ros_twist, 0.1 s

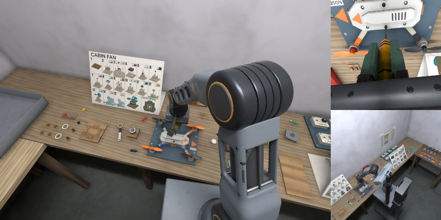R 418 183 126, 0 0 -100, -2 100 0, 17. Base. Head 8 52. Camera 14 177 748, 61 9 -79, 14 -99 0

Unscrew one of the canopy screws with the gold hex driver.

twist: {linear: {x: 0.001, y: -0.004, z: 0.012}, angular: {x: 0.00, y: 0.02, z: 0.02}}
gripper: {position: 0.000}
cmd_vel: {linear: {x: 0.000, y: 0.000}, angular: {z: 0.00}}
head: {pan: 0.00, tilt: 0.00}
